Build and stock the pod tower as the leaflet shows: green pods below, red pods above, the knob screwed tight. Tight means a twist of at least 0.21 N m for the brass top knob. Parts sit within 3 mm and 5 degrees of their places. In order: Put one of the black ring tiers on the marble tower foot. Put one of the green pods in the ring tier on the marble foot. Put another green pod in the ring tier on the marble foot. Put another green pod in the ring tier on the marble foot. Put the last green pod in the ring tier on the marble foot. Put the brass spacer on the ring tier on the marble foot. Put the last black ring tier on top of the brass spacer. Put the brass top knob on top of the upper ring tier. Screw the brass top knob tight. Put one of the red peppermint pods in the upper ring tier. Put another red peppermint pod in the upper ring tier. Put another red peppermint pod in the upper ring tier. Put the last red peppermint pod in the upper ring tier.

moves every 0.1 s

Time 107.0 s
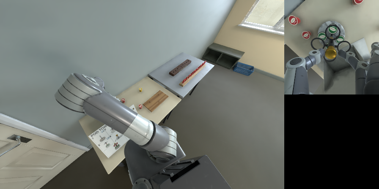C552 R419689364500600500597500524036t500469676i530613667m500528678r470608669e452558295

R500500500500445500500i500510492r500515490
R500500501500445500500
R500500501500446500500r500505496
R500499500499446500500i500505496r500502498
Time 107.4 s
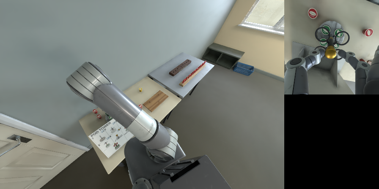C552 R419689365500600500546500589036t500469676i530621660m500528678r470623659e459554303

R500499500499445500500
R500500501500446500500
R500500500500446500500r500501499
R500500499499446500500e512497514
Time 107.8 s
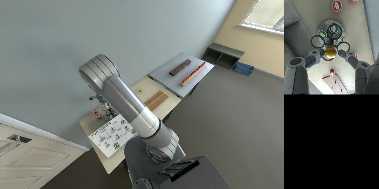C552 R419689365500600500463500593036t500469676i530624657m500528678r470624657e466552310

R501500500499446500500
R500500500500445500500
R500500500500446500500
R500500500500446500500
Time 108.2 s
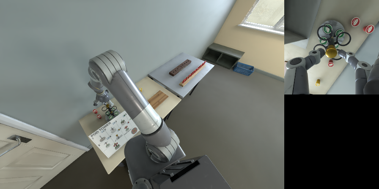C552 R419689364500600500406500534036t500469676i530625657m500528678r470625657e471551317

R500500500500445500500
R501500499499445500500
R501500499499446500500
R500500500500446500500
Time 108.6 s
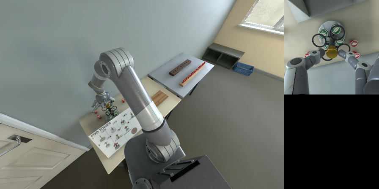C552 R419689364500600500412500452036t500469676i530625657m500528678r470625657e478552324

R500500500500446500500
R500500500500446500500
R501500500500446500500
R501500500500445500500e511504511
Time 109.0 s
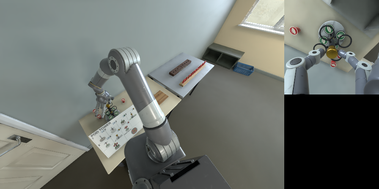C552 R419689364500600500478500402036t500469676i530625657m500528678r470625657e483553330

R500500500500449500500
R500500500499469500500
hold
hold
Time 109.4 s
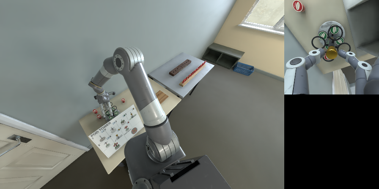C552 R419689364500600499527499404036t500469676i530625657m500528678r470625657e486555333

hold
Rt500505500m500495500
hold
R500500500500502500500t500505500m500495500
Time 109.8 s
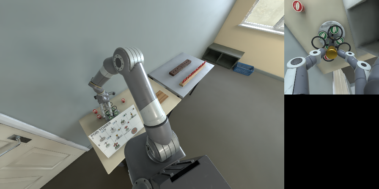C552 R419689364500600499527499404030t500472676i530625657m500526678r470625657e486555333

R500500500500504500500t500501499i500499501m500497499r500499501
R500500500500508500500t500504498i500496503m500492497r500495504
R500500500501515500500t500508497i500493506m500487495r500493506
R499500500501530500500i500493506m500487495r500492506
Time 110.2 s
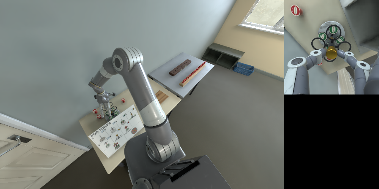C552 R419689364500600500513500401027t500474675i530621660m500524677r470621660e485554332

R499499501500545500500t500508498i500492506m500486496r500492506
R499499501500552500500i500492506r500492506
R499499501500553500500i500492506r500492505
R499499501500553500500i500492505r500492505
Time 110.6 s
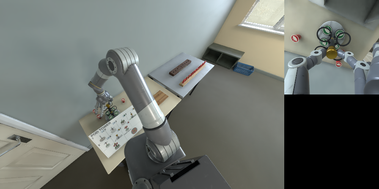C552 R419689364500600499442500419026t500474675i530612667m500524678r470611667e481553327

R499499502501553500500i500493505r500492505
R499500502501553500500r500492505
R500500502500553500500i500496502r500492505e486498484
R500499502500552500500i500501499r500492504
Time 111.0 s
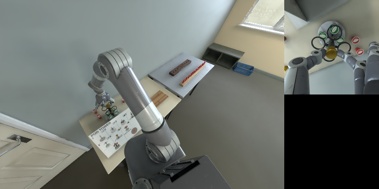C552 R419689364500600499401500487026t500474675i530605672m500524678r470601673e475551321

R500500503500552500500
R501500503501553500500i500498501
R501500503501553500500
R501500502500553500500
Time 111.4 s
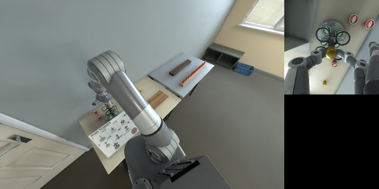C552 R419689364500600500423500563026t500474675i530603673m500523678r470596676e469551315

R502500502500553500500i500497501r500498501
R502500502500553500500
R502500502500553499500t500509497i500497501
R502500502500553499500i500496502m500488496
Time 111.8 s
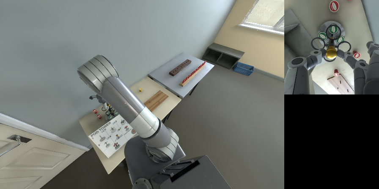C552 R419689364500600499493501600026t500474676i530600674m500523678r470595676e464553308

R502500501500553500500
R503500501501552500500i500496502
R502500500501553499500
R502500500500553499500e482509480
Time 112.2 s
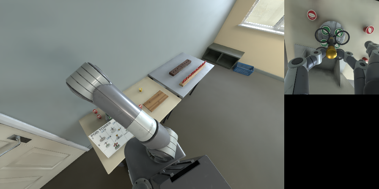C552 R419689364500600500568500573026t500473676i530596676m500523678r470594677e457555301

R502500500500553500500
R502500500500553500500
R501500500500552500500
R501500500500552499500
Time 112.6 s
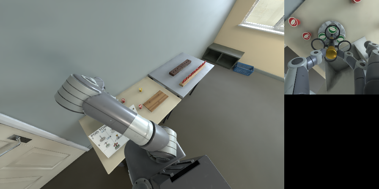C552 R419689364500600499600500500026t500474675i530595676m500523678r470594677e450560293

R501500499500549499500
R500500500501530500500
R500500500501510500500
R501500500500501500500
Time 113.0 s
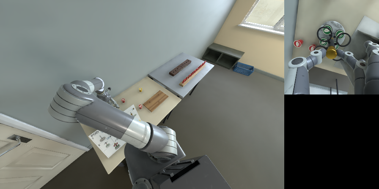C552 R419689364500600500589500454026t500474675i530595676m500523678r470594677e446563288

hold
Rt500507498m500491497
R500499500500499500500t500502499m500497499
R500500500500498500500t500499500m500501500
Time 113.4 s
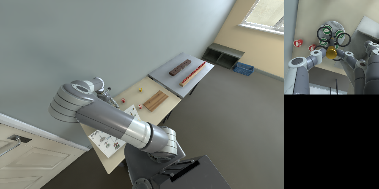C552 R419689364500600500589500454027t500474675i530595676m500524678r470594677e446563288

R500500500500495500500t500498500m500502500
R501500500500491500500t500497500m500503500
R500500500500480500500t500497500
R500500500500468500500
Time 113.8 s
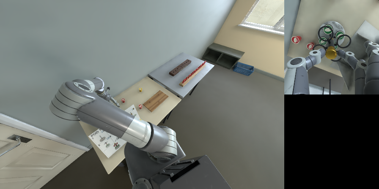C552 R419690364500600500596500471033t500471676i530595676m500527678r470594677e448562290

R501499501500456500500i500504498m500501500r500504498
R501499500500449500500i500516491m500501500r500516491
R500499500500446500500i500520488m500501500r500520488
R500500500499445500500i500516490m500501500r500516490
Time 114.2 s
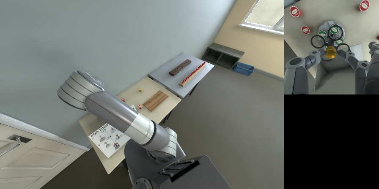C552 R419689364500600500590500543035t500469676i530608669m500528678r470607670e454557297

R500500500499445500500i500513491r500512492
R500500501500445500500i500509493r500509493
R500500500500445500500i500506495r500508494
R500499500499446500500
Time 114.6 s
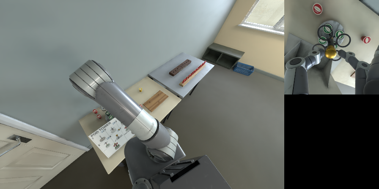C552 R419690365501600500526500597036t500469676i530620661m500528678r470621660e461553305

R500499500499446500500i500504496
R500500500500446501500i500505496r500501499
R500500500500446500500
R500500500500445500500r500501499
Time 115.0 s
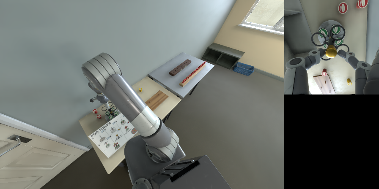C552 R419689365500600500445500583036t500469676i530623658m500528678r470624658e467552312

R500500500499445500500e512499514
R500500500499446500500
R500500500500446500500
R500500500500446500500
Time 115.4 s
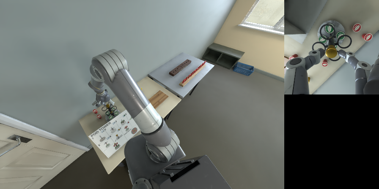C552 R419690365500600500401500513036t500469676i530625657m500528678r470624657e473551319

R500500500500446500500
R501500500500445500500
R501500499500445500500
R500500499500446500500
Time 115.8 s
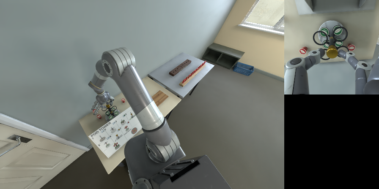C552 R419689364500600500425500434036t500469676i530625657m500528678r470624657e479552325

R500500500500446500500
R500500500500445500500
R501500500500445500500
R501500500500450500500
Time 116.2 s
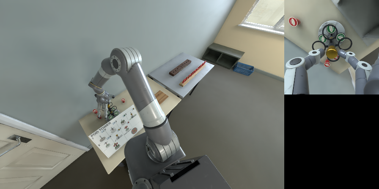C552 R419689364500600500500500400036t500469676i530625657m500528678r470624657e485554332

R500500500500470500500
R500500500500490500500
hold
hold
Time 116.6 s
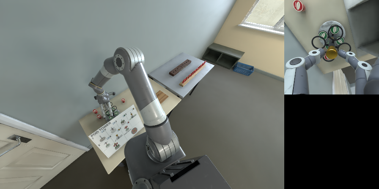C552 R419689364500600500527500404036t500469676i530625657m500528678r470624657e487555334

Rt500503500m500496500
R500500500499502500500t500504500m500495500
R500500500500503500500t500504500m500495500
R500500500500504500500t500501500m500499500
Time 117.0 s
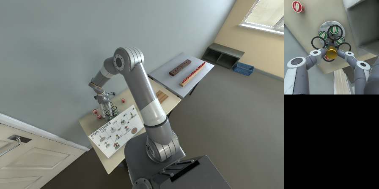C552 R419690364500600500524500403029t500473676i530625657m500525678r470624657e487555334

R500499500500507500500t500502499i500498502m500495498r500499501
R500500501500514500500t500505499i500494505m500491497r500494505
R499500500500530500500t500503499i500493506m500494498r500493506e490496490
R499499500500546500500i500493506m500493498r500492506
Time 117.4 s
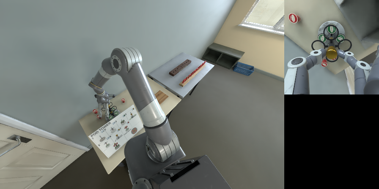C552 R419690364500600500489500401027t500474675i530619662m500524678r470619662e484554331

R499500501500552500500t500503499i500492506m500491497r500492506
R499500501500553500500t500504499i500492506m500490497r500492506
R500499501500553500500t500506498i500492506m500489496r500492505
R500500502500553500500i500492505m500488496r500492505
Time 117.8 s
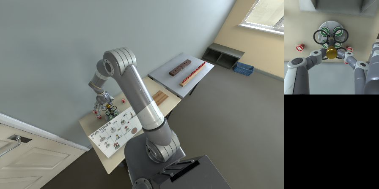C552 R419690364500600499420499440026t500474675i530611668m500524677r470609669e479552326

R500500502500553499500t500507498i500494504m500487496r500492505
R500499502500553499500t500508498i500497502m500486496r500492505
R500500502501553500500i500497502r500492504
R501500502501552500500i500498501r500495502
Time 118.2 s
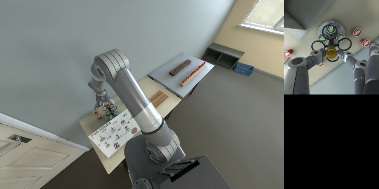C552 R419690364500600500402500518026t500474675i530605672m500523677r470599675e474552320

R501500502500552500500i500499500m500487496r500497501
R501500502500553500500r500496501
R501500502500553500500i500498501
R502500502500553500500i500495502m500488496r500498501
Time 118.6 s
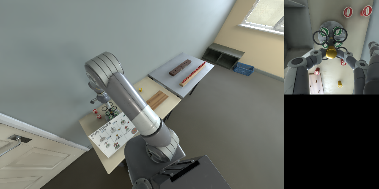C552 R419690364500600499446500584026t500473676i530603673m500522677r470594676e468552314

R502500502500553499500e484503482
R502500501500552499500t500509497i500496502
R502500501501552500500i500495502
R502500501501553500500
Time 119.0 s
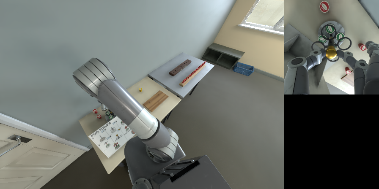C552 R419690365500600500524500597026t500473676i530597675m500522677r470595676e462553306

R502500500500553500500
R501500500500553500500
R501500500500553499500
R501500500500552499500
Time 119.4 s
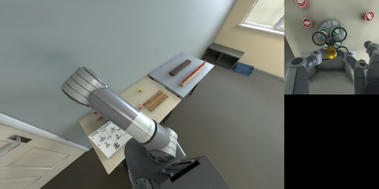C552 R419690364500600499588500548026t500473675i530595676m500522678r470595676e455556299

R501500500500552500500
R501500500500552500500
R501500500500553500500
R500500500501549499500
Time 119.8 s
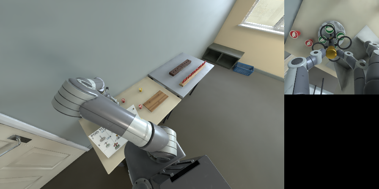C552 R419690364500600499595500469026t500473675i530595676m500522678r470595676e449561292

R500500500501530499500
hold
hold
hold
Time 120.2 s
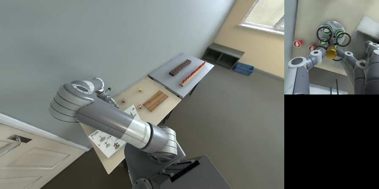C552 R419690364500600500589500454026t500474675i530595676m500523678r470595676e446563288

Rt500504499m500494498
R500500501500499500500t500501500m500499500
R500500501500495500500t500498500m500501500
R501500500500490500500t500497500m500502500
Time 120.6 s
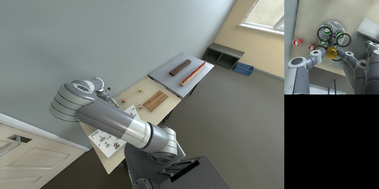C552 R419690364501600500591500459029t500472675i530595676m500525678r470595676e446563289

R501500500500480500500t500497500m500502500
R500500500499468500500
R500500500499456500500
R500500501500448501500i500514493m500502500r500514492
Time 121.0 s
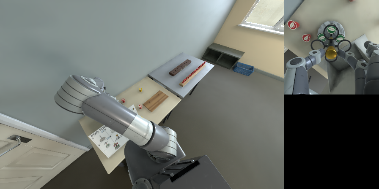C552 R419690364501600500599500513033t500470676i530595676m500526678r470595676e450560294

R500499501500446501500i500520489m500502500r500517491
R501499500500446500500t500499500i500520488m500502500r500517490
R500500500500445500500i500515489r500514491
R500500500500445500500r500511492e513494515
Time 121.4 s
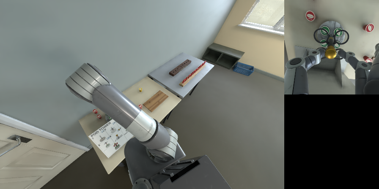C552 R419690365500600500555500583036t500469676i530618662m500528678r470617664e458555302

R500499500499445500500i500506495r500508494
R500499500499446500500r500505496
R500500501500446500500i500503498r500503497
R500500500500445500500r500502498
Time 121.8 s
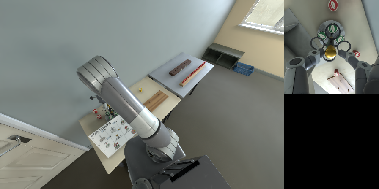C552 R419690365500600500474500597036t500469676i530624658m500528678r470622659e464553309

R500500500500445500500i500501499r500502498
R500500500499446500500r500505496
R500500500499446500500i500501499
R500500500500445500500r500502498
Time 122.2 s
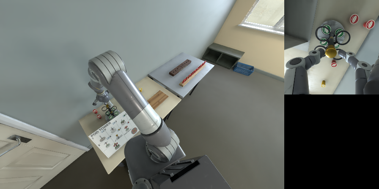C552 R419690365500600500410500544036t500469676i530624657m500528678r470625657e470552316

R501500499500445500500
R501500499500446500500
R500500500500446500500
R500500500499445500500
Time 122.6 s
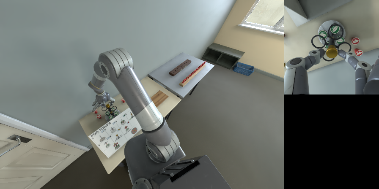C552 R419690364500600500408500461036t500469676i530625657m500528678r470625657e476552323

R500500500499445500500
R500500500500446500500e510503511
R500500500500446500500
R500500499500445500500
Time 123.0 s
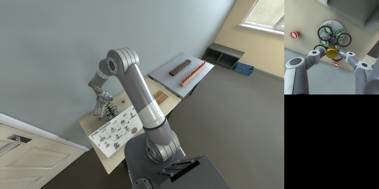C552 R419690364500600500468500405036t500469676i530625657m500528678r470625657e482553329

R501500500500445500500
R501500500500450500500
R500500500500470500500
R500500500500490500500
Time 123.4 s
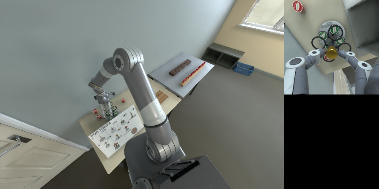C552 R419690364501600500527500404036t500469676i530625657m500528678r470625657e486555333

hold
hold
Rt500504500m500496500
Rt500511500m500489500
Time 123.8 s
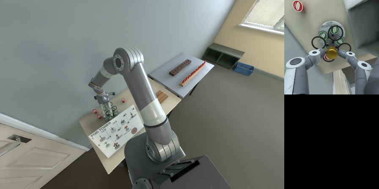C552 R419690364500600500527500404032t500471676i530625657m500527678r470625657e486555333

Rt500505499i500498502m500491498r500498502
Rt500511496i500494505m500480492r500494505
Rt500518492i500493506m500469485r500493506
Rt500521491i500493506m500467484r500492506
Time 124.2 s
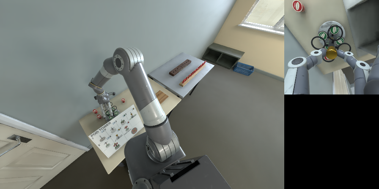C552 R419690364501600500527500404025t500475675i530619662m500523677r470619662e486555334

R500499501500502500500t500522491i500492506m500465484r500492506
R500499501500511500500i500492506r500492506
R499499501500524501500i500492506r500492505
R499499500500538500500i500492505r500492505
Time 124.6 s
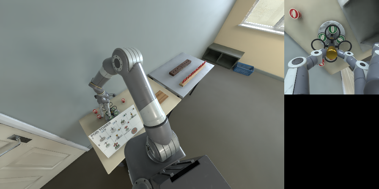C552 R419690364500600499501499400024t500475675i530611668m500523677r470609669e485555333

R499499500500549500500r500492505
R499499501501553500500i500497502r500492505
R499499501501554500500i500495502r500492504
R499499501500554500500
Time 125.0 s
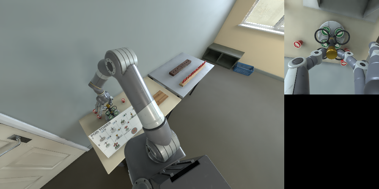C552 R419690364500600500428500430024t500475675i530603673m500523677r470599675e480553327

R499499502500554500500
R499499502500554500500i500495502r500496501e485497483
R500499502501554500500i500494503
R500499502501554500500
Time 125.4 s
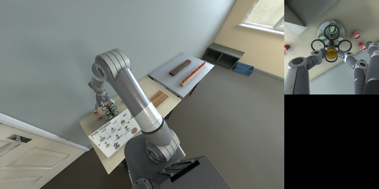C552 R419690364500600500400500506024t500475675i530597675m500523677r470594676e474552320

R501499502500554500500
R501499502500554500500
R501499503500554499500
R501499502500554499500
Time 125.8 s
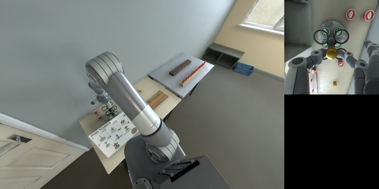C552 R419690364500600499438501578024t500475675i530595676m500523677r470594676e469552314

R501499502501554500500
R502499502501554500500
R502499502500554500500
R502499501500554500500
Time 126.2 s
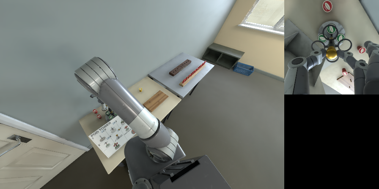C552 R419690364500600500515500599024t500475675i530595676m500522677r470594676e463553307

R502499501500554500500
R502499501500554499500
R502499501500554499500
R502499500500554500500
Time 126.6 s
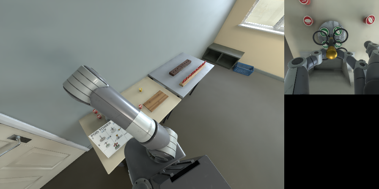C552 R419690364500600500584500555024t500475675i530595676m500522677r470594676e456556300

R502499500500554500500e483510480
R502499500500554500500
R501499499500552499500
R501499499500548499500
